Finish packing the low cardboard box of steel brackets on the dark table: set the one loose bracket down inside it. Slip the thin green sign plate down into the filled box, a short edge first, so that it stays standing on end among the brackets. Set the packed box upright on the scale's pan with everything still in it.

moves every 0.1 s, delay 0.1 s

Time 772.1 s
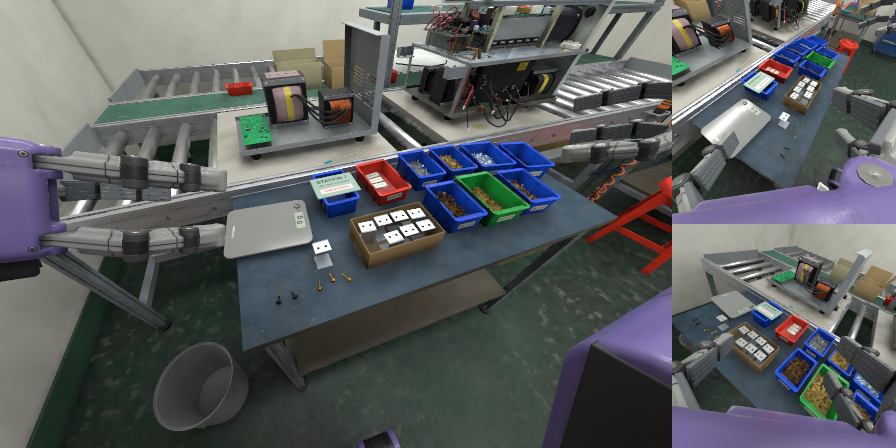C548 R587541340431547556563500578128e631577252 L457544304557556560581471449128e373567228

hold
L500500501
L500499503500499499500
L500497507501497497500
L501494512502495494500e502501502
L501492518502493492500e501501503
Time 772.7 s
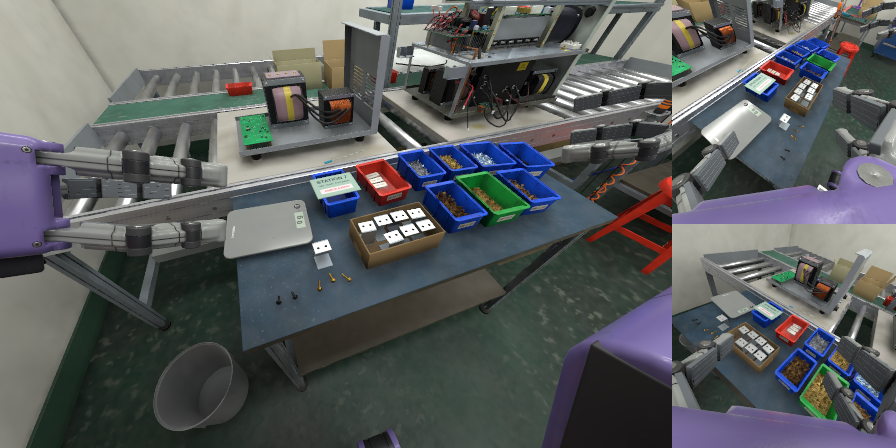C548 R587541340431547556563500578128e631577252 L457543306557553563582469451128e373567229

L500490522502492491500e501501504
L499487525503491489500e502503505
L499485528505490487500e503504505
L500483531506489485500e503505506
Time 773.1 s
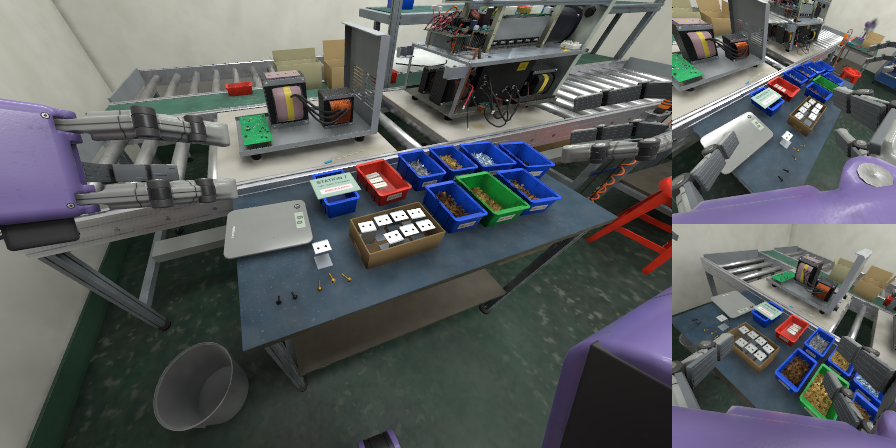C548 R587541340431547556563500578128e631577252 L457538316556542572582458460128e374568232

L500480532506489483500e504505507
L500478532507490481500e504505507
L501477531509492480500e505506507
L502476529510493480500e505507508
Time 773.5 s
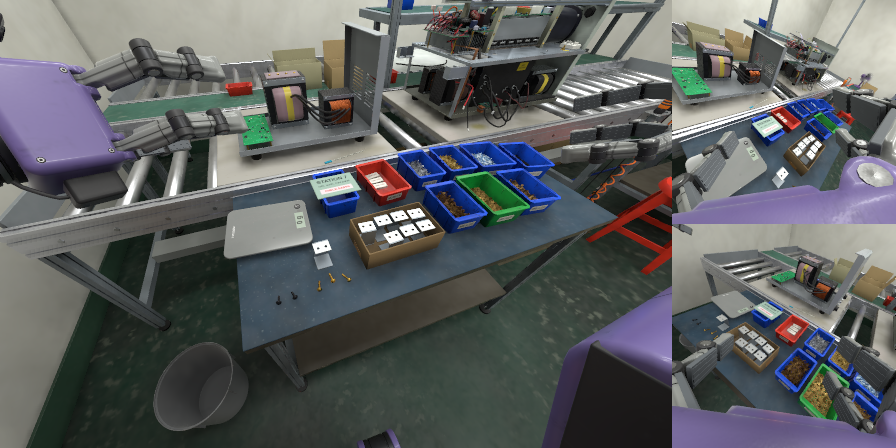C548 R587541340431547556563500578128e631577252 L457529331552520583574441468128e375569236

L505475525511496479500e506506510
L510476520511499479500e506507510
L514478515512502481500e507507511
L520480509513506482500e508506511
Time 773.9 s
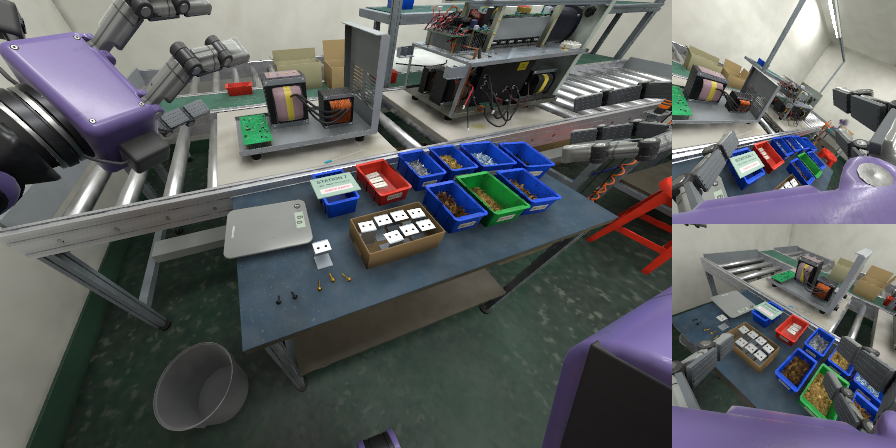C548 R587541340431547556563500578128e631577252 L460518341550490586554426460128e378571241

L527485502512511484500e508507511
L533491494511515487500e508506512
L539497487510519491500e508505513
L544502480510521496500e508503514
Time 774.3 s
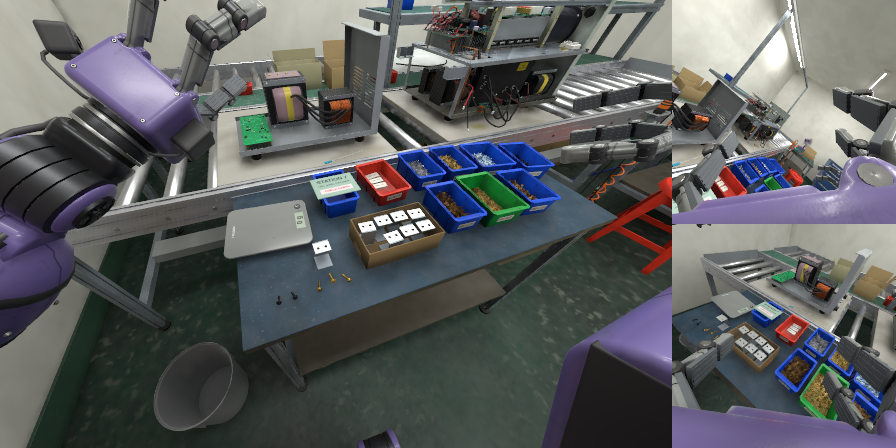C548 R587541340431547556563500578128e631578252 L473513341560464572528426439128e381574246

L546504473511522501500e507499515
L546507468513523507500e507496517
L544510465515522513500e506492518
L542518466516520518500e506489519
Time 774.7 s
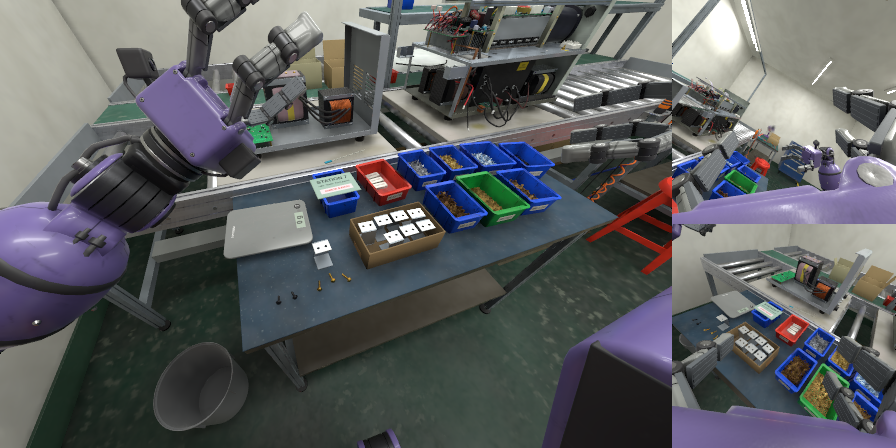C548 R587541340431547556563500578128e631577252 L493515329581458540508440421128e385573254

L538527468516518521500e506488519
L533537473514517524500e506487519
L526545479511514527500e506486519
L519551486510512529500e506486518
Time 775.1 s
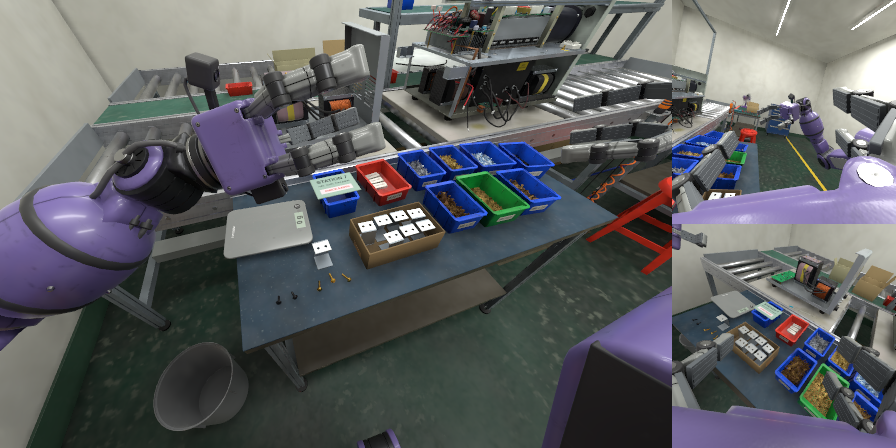C548 R587541340431547556563500578128e631578252 L509529316598483509502460408128e388569262

L511555494508509530500e506485517
L504556501506506530500e506485516
L497555507505503530500e506486515
L490551512505501530500e506486515
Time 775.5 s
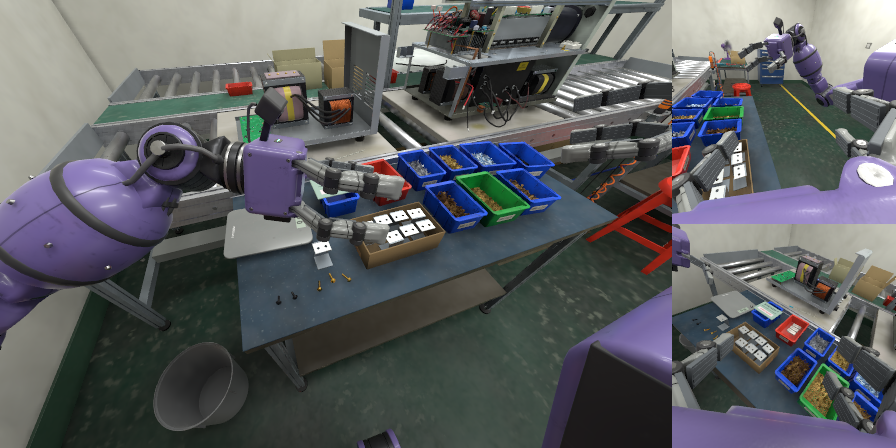C548 R587541340431547556563500578128e631577252 L513553314596526498505472404128e391564268

L484545516505498529500e505486513
L481540519504496526500e506487512
L479534520504495524500e506489511
L478528520504494522500e506490510
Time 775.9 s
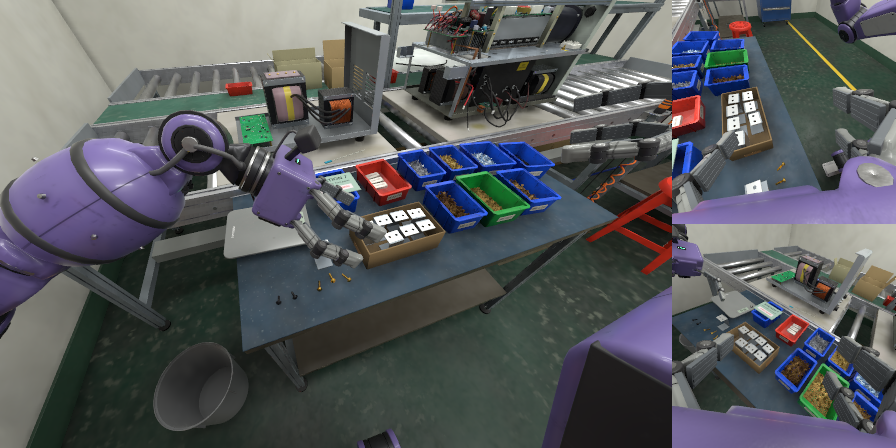C548 R587541340431547556563500578128e631577252 L506573322578563504518483403128e393559273

L478522519503494519500e505490509
L479516518503494517500e504491508
L481513515503494514500e504493506
L485509512502495511500e503495505
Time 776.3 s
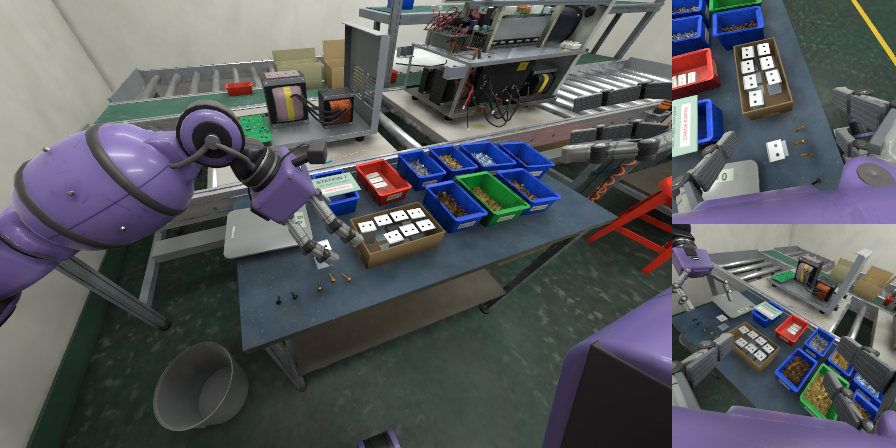C548 R587541340431547556563500578128e631577252 L496582330557581513530494405128e395556276

L488506509502496508500e503496504
L492503507502497506500e502497503
L496501503
hold
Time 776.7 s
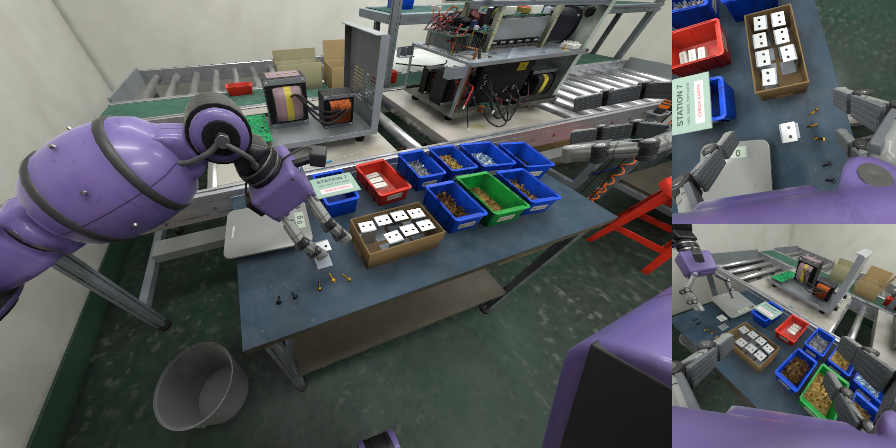C548 R587541340431547556563500578128e631577252 L492584334547586518536500407128e395555277

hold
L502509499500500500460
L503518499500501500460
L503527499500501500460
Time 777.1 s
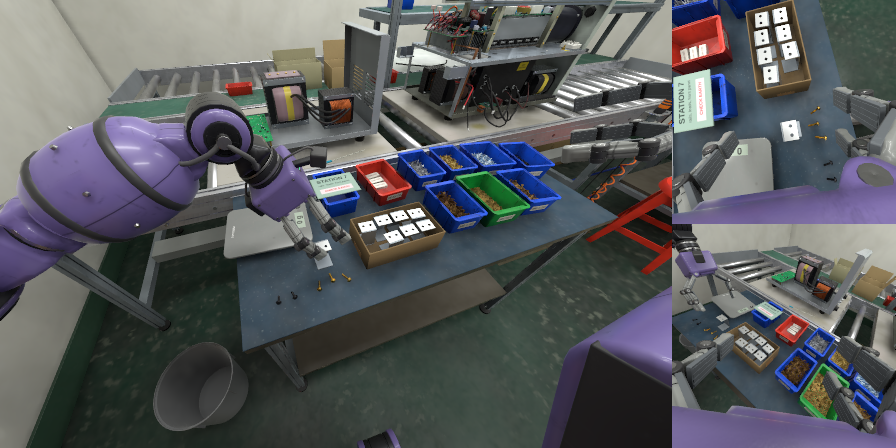C548 R587541340431547556563500578128e631577252 L492587333547587518536500407128e396557277

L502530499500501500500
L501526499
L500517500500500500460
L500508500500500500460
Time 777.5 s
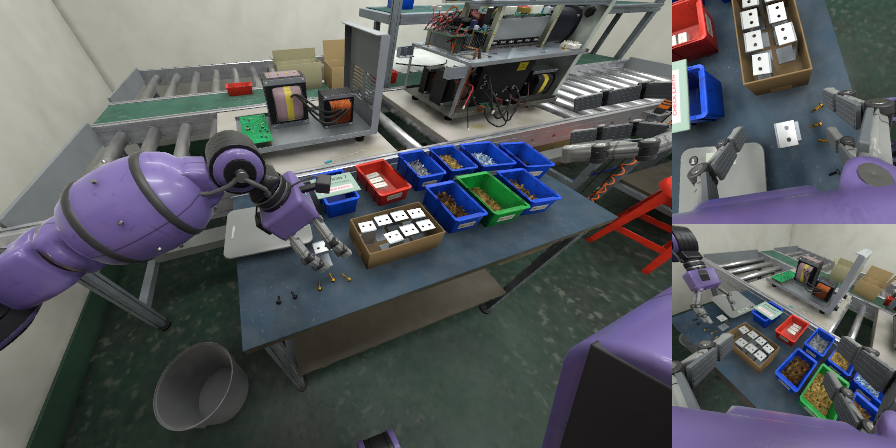C548 R587541340431547556563500578128e631577252 L493598333547587517534500406091e396563275

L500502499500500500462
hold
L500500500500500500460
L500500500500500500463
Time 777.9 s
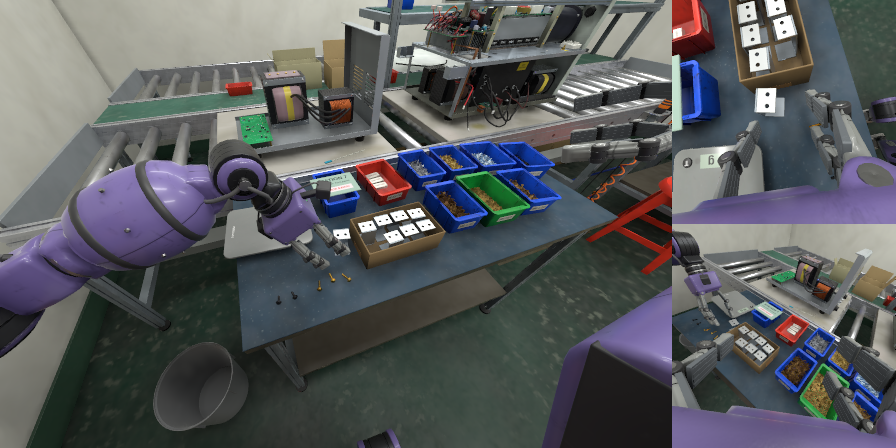C548 R587541340431547556563500578128e631577252 L493599333547587517534500406052e396563275

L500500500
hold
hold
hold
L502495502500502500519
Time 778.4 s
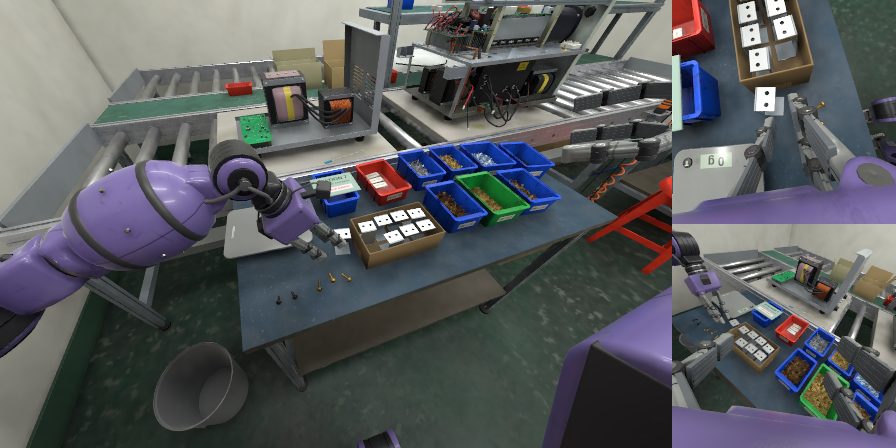C548 R587541340431547556563500578128e631577252 L493599333547587517534500406025e396563275

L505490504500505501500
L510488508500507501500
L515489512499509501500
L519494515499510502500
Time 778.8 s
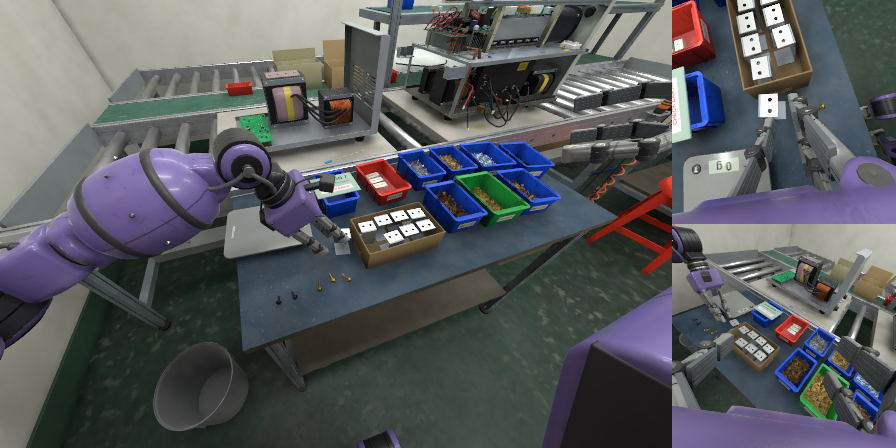C548 R587541340431547556563500578128e631577252 L496595336547587513527500404026e401560281

L520498516500510502500
L515505512500508501500
L509509507500504500500
L504511503
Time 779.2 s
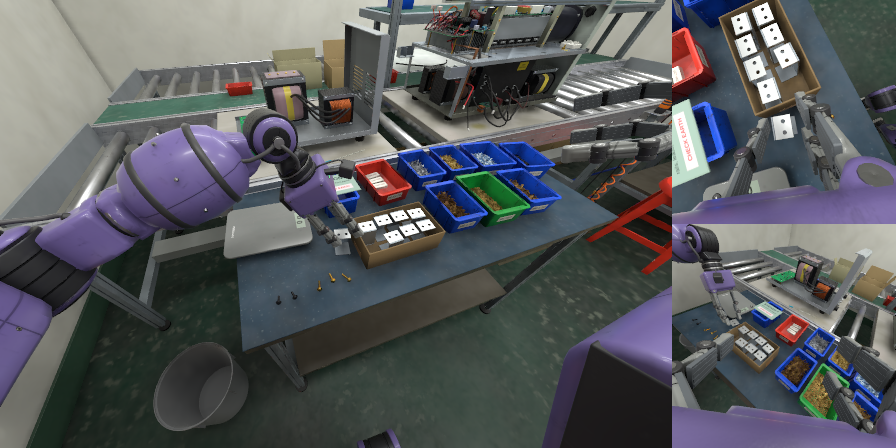C548 R587541340431547556563500578128e631577252 L503596342547588506513499401044e410559287

L501510501501500500500
L500506500
L500502499
hold
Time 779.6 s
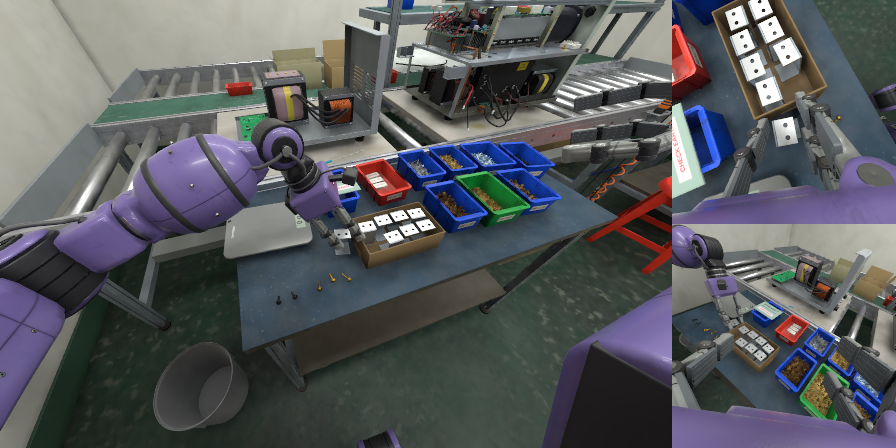C548 R587541340431547556563500578128e631577252 L504599342547588506513500401044e410561287

L500500500500500500481
hold
hold
hold
hold
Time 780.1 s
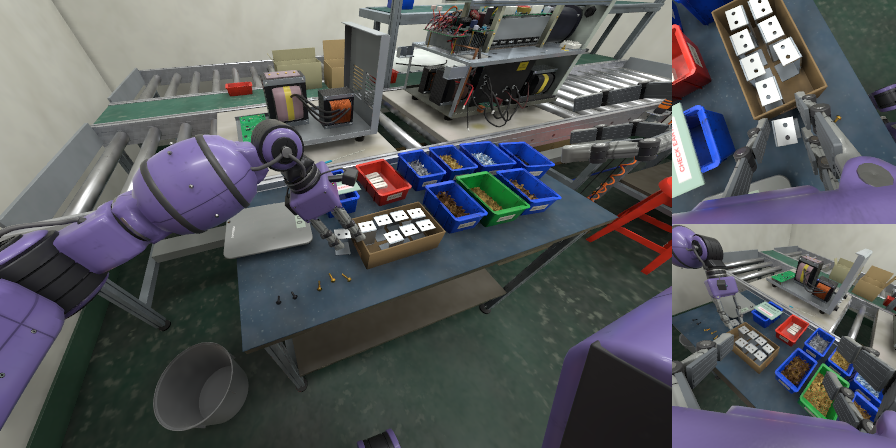C548 R587541340431547556563500578128e631577252 L504599342547588506513500401036e410561287

hold
hold
L500500500500500500493
L500500500500500500504
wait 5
L500493500
L500483500
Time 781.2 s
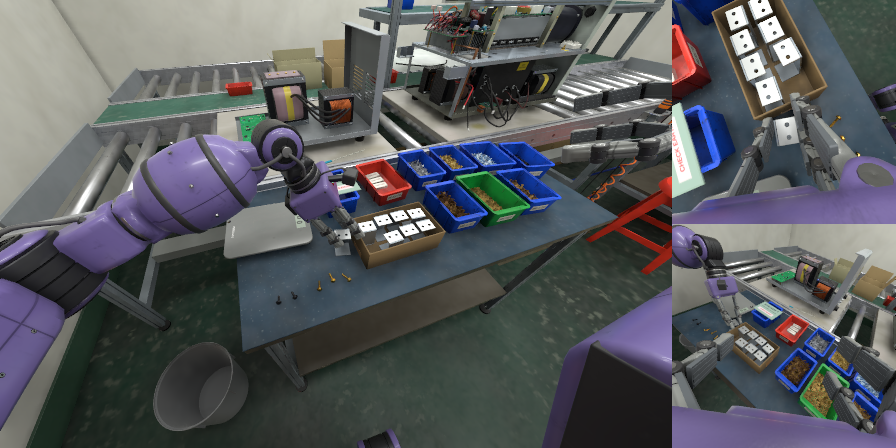C548 R587541340431547556563501578128e631577252 L504599342547588506513500401031e410560287

L500469500
L503459499500499500500
L514459496500495500500
L527467493500491500500
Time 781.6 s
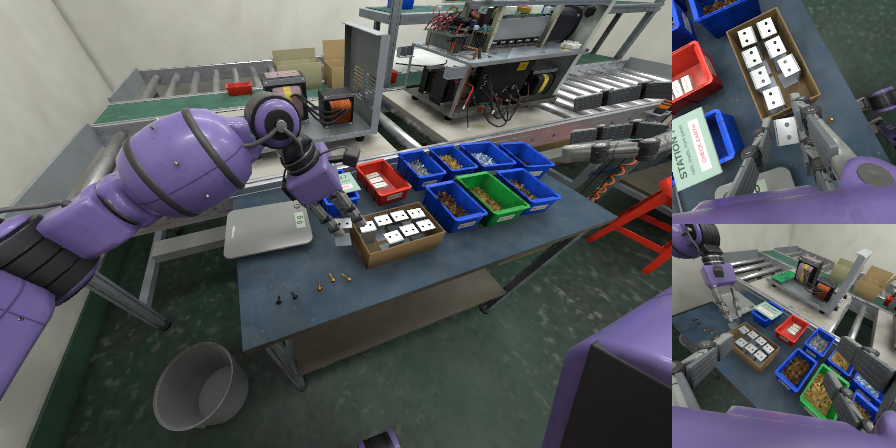C548 R587541340431547556563500578128e631577252 L505584342547588507515500401031e411552290

L537482490500488500500
L540495489500486500500
L529506491500490500500
L514509496500495500500
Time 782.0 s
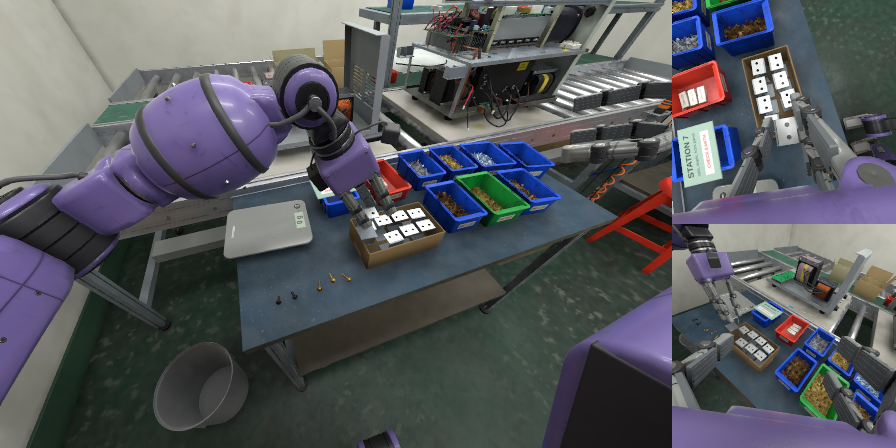C548 R587541340431547556563501578128e631577252 L521578338544588515532500405031e420550296

L504507499
hold
L500500500
hold
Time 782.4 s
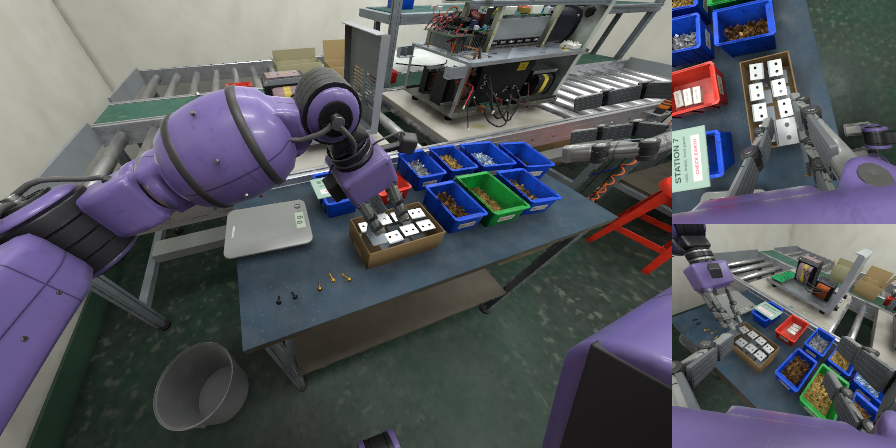C548 R587541340431547556563500578128e631577252 L523581337544588516535500406031e421551296

L500501500
L501507501
L502514501499499500500
L501519501
L500522501
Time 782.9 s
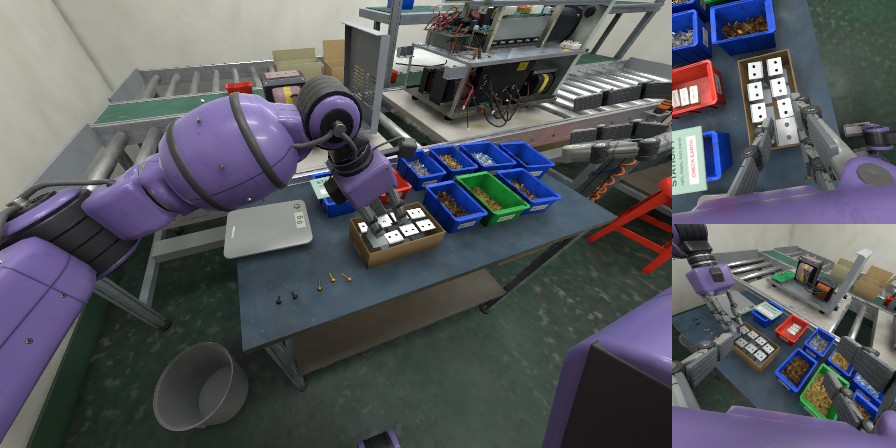C548 R587541340431547556563501578128e631577252 L523585337544588516536499407031e422554295

L500522500
L500519499
L500515499
L500512500
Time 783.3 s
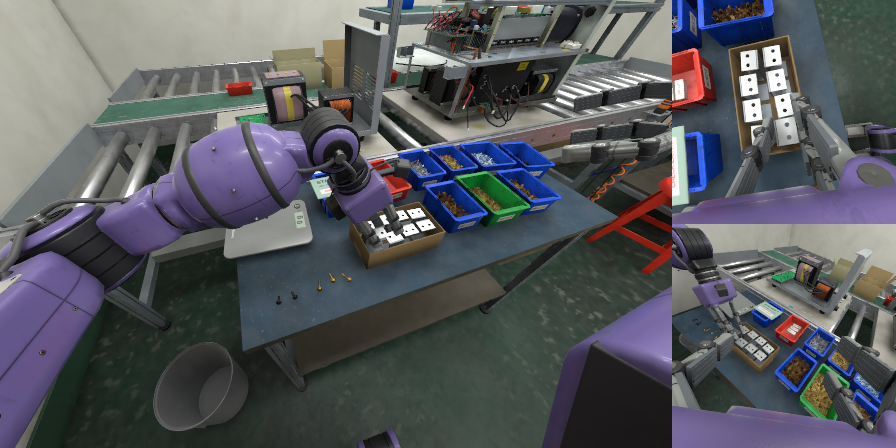C548 R587541340431547556563500578128e631577252 L523594337544589516536499407031e421558293

L500510500
L500508500500500500510
L500505499500500500505
hold
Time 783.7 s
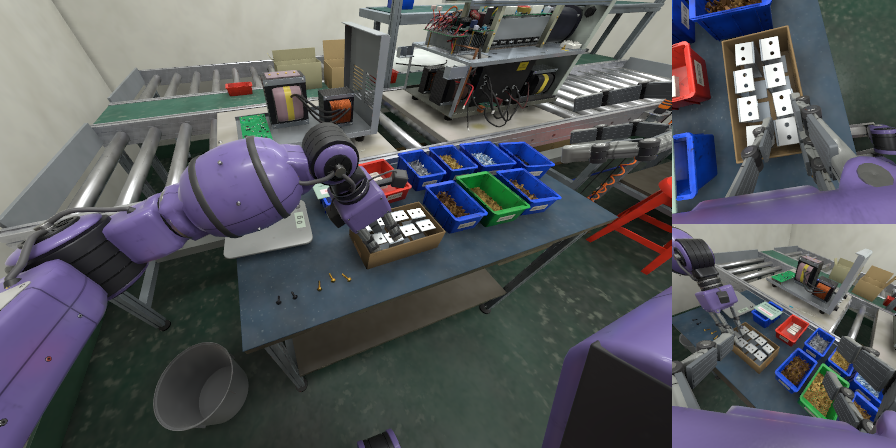C548 R587541340431547556563500578128e631577252 L523598338544588516536499407031e421560293

hold
hold
hold
hold
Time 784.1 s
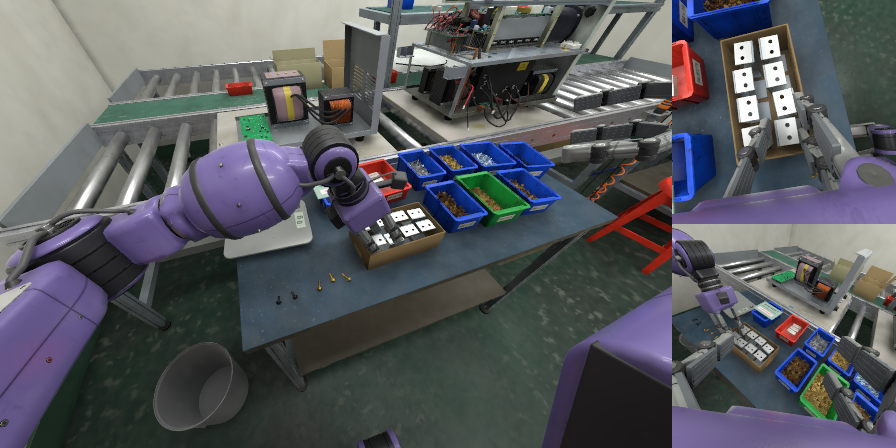C548 R587541340431547556563500578128e631577252 L523598337544588516536499407035e421560293

hold
L500493500
L500483500
L500470501
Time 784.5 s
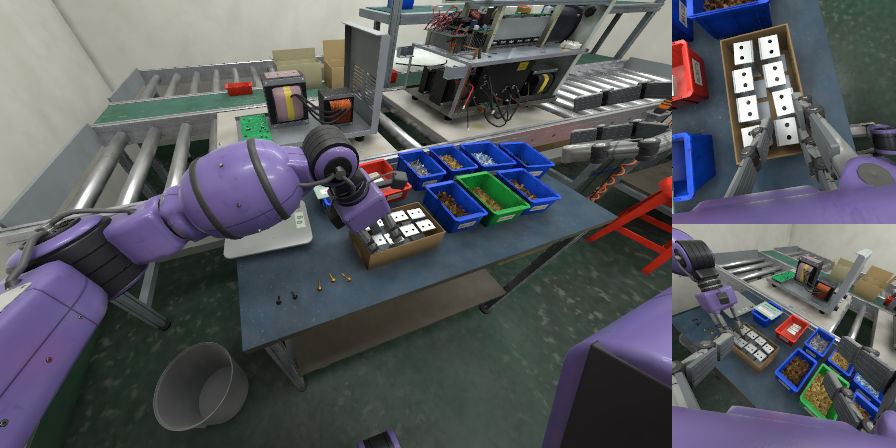C548 R587541340431547556563501578128e631577252 L523596337544588516536499407036e421559293

L498463502499499499500
L490468506496495496500
L482477512493492493500
L477490516491490491500
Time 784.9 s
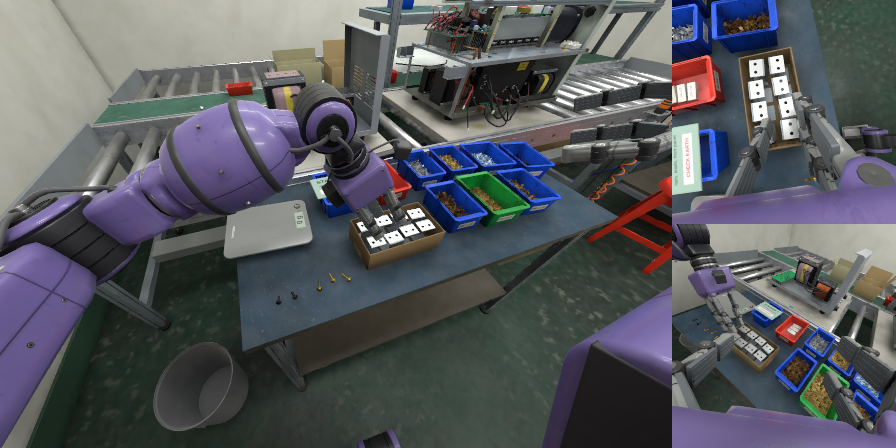C548 R587541340431547556563501578128e630577252 L520582339547587515540494409036e418553294

L476500516490489490500
L475504516490489489500
L474504517490489490500
L475505517490489490500
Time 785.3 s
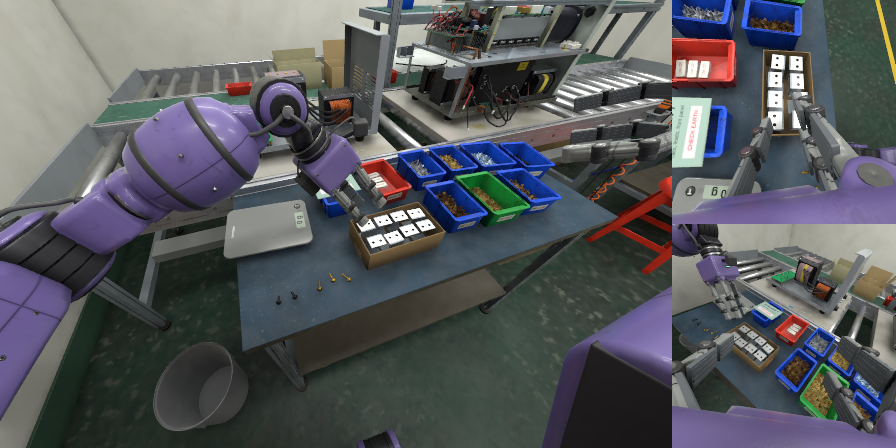C548 R587541340431547556563501578128e631577252 L509581346558581511552474419036e411559288

L475504517491489490500
L475504516491489490500
L475504516490489490500
L475504517490489490500
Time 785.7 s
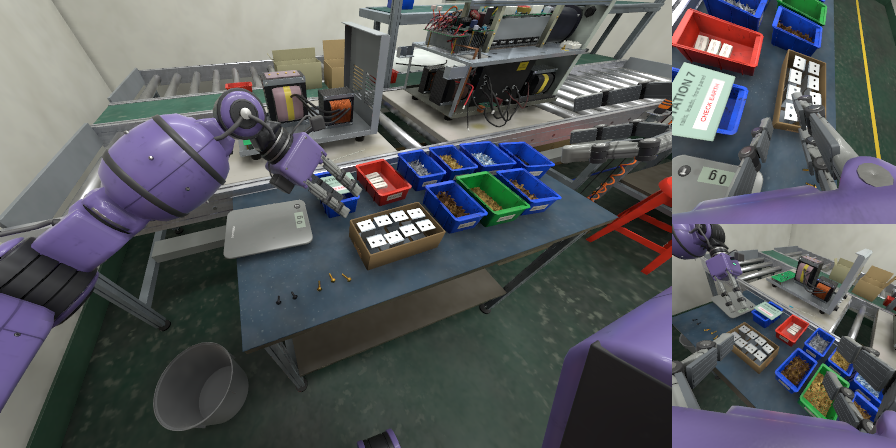C548 R587541340431547556563500578128e631577252 L498583353568572510559454433036e406564283

L475504517490489490500
L475504516490489490500
L475503516490489491500
L475504517490488491500
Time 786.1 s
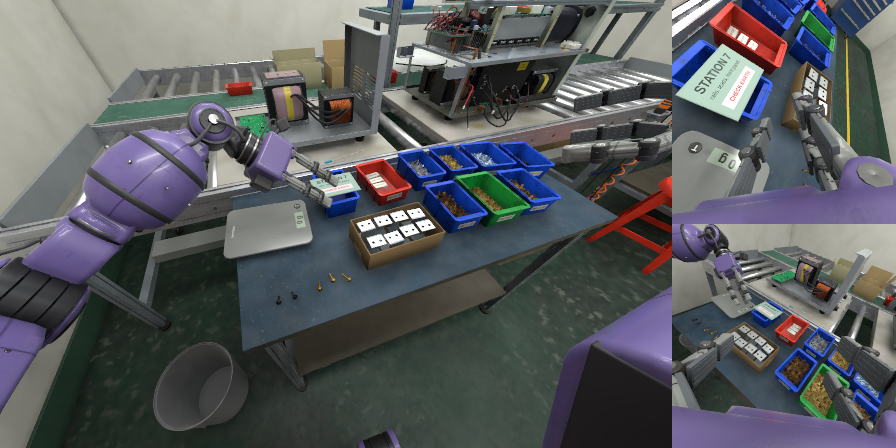C548 R587541340431547556563500578128e631577252 L486585361577563512560435452036e404567279

L475504517491488490500
L475504517491489490500
L475504517490489490500
L477504517490489490500
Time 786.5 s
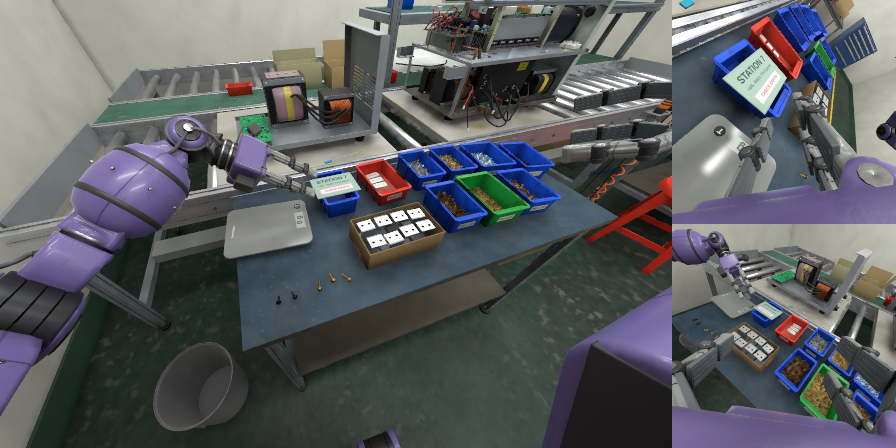C548 R587541340431547556563500578128e631577252 L475586368584552517555421473036e403570277

L478506516490489491500
L485510514491488491500
L494516511491488490500
L503522508491489490500
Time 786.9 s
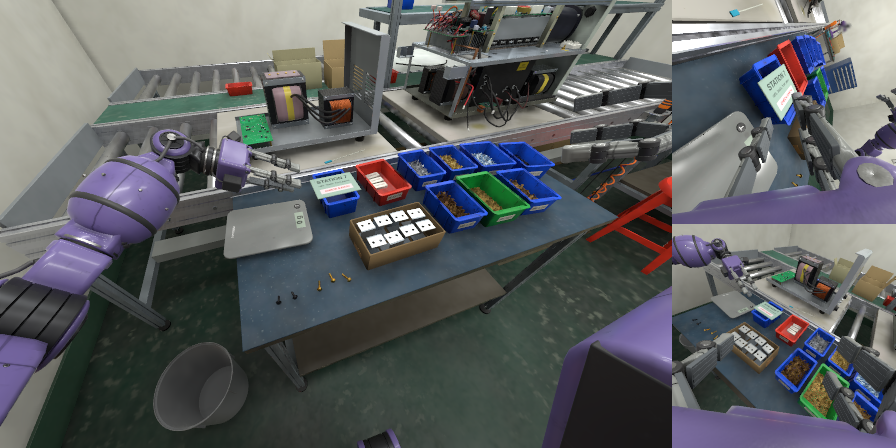C548 R587541340431547556563500578128e631577252 L467590375587542525545411495036e404574276

L509525506491490491500
L509520504493492494500
L507513502496495496500
L503506501
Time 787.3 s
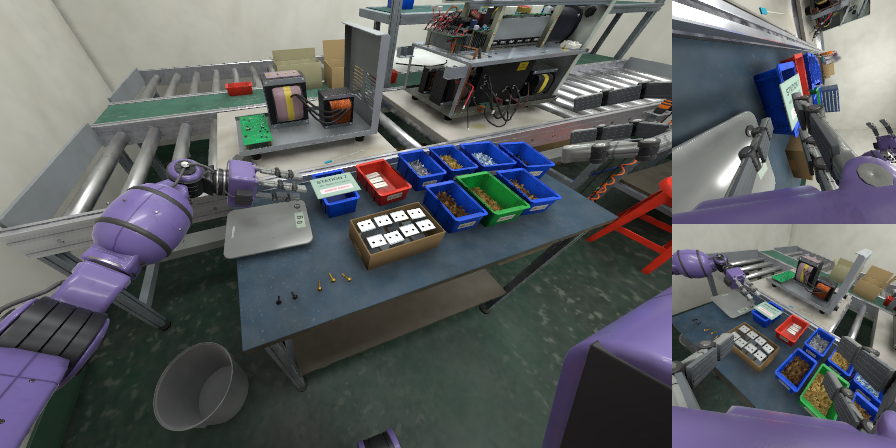C548 R587541340431547556563501578128e631577252 L470599377588535532533406511036e407581273

hold
L500500500500500500500
hold
hold
